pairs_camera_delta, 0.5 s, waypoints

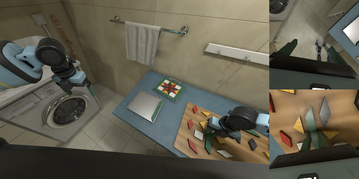R 430 249 512, 0 66 75, 85 40 -35, 23. L -264 19 444, 0 66 75, 100 5 -4, 110. Base. Camera 1356, 0 -66 -75

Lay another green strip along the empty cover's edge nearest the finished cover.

R: position x=-19 y=-38 z=-17 rotation rx=+0.1 ry=-3.5 rz=-3.9 grip=-9 | base forward=+0 left=+0 turn_left=+0.0
